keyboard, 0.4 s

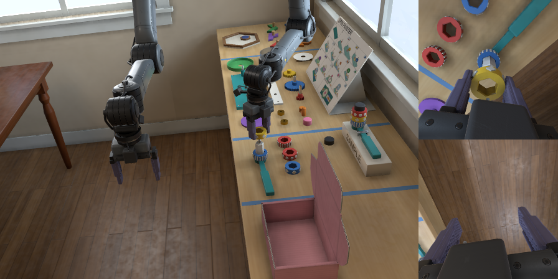R -269 703 906, 0 100 0, -100 0 -4, 94. L 91 793 1212, 0 100 0, -83 0 -56, 51. Base. Camera 915, -6 55 83, 99 10 0

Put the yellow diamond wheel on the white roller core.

L> a1 f28 s2 l1 x10
